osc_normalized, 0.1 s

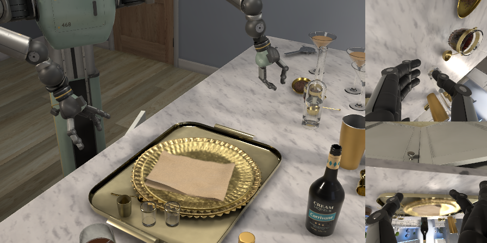R 562 -119 85, 36 33 -87, -67 74 0, 98, tips 0 -59 145, 23 102 129, 0 57 147, -23 102 129. L 586 626 129, 31 31 -90, 29 87 40, 24, tips 0 22 145, 23 -20 147, 0 -20 147, -23 -20 147. Camera 1801 -417 861, -77 40 -50, 46 89 0

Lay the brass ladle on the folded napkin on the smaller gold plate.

[-0.004, -0.001, -0.002, -0.002, 0.001, -0.010, -0.57, 0.000, 0.000, 0.000, 0.000, 0.000, 0.000, 0.000, 0.000, 0.000, 0.000, 0.000, 0.000, 0.043, 0.119, -0.059, 0.051, 0.023, -0.090, 0.62, 0.000, 0.000, 0.000, 0.000, 0.000, 0.000, 0.000, 0.000, 0.000, 0.000, 0.000, 0.000]
